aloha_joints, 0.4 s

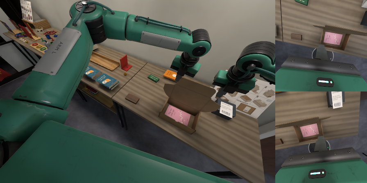R joints 95 55 -86 121 -94 99 -98, 510 -263 343, 15 -13 -98, -29 -95 8, 0. L joints 107 7 -101 92 96 -82 67, 563 -71 345, 19 4 -98, -27 -96 -9, 0. Torso joints 774. Base. Camera 123 21 711, 61 18 -77, 29 -96 0
[1.875, 0.129, -1.760, 1.610, 1.669, -1.432, 1.176, 0.00, 1.665, 0.958, -1.501, 2.114, -1.639, 1.724, -1.716, 0.00, 0.774, 0.000, 0.000, 0.000]

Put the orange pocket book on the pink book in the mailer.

[1.873, 0.128, -1.761, 1.606, 1.669, -1.432, 1.173, 0.00, 1.664, 0.957, -1.502, 2.110, -1.640, 1.723, -1.718, 0.00, 0.774, 0.066, -0.002, -0.032]
